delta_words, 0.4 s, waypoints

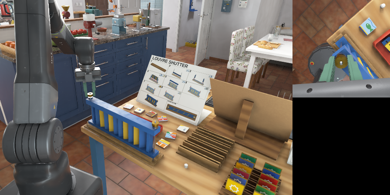R -255 449 919, 0 100 0, 96 0 29, 24. Base. Camera 1429, 1 45 89, 100 -3 0

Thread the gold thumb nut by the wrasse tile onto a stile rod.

R down 1 cw 1 open 15 B500500500
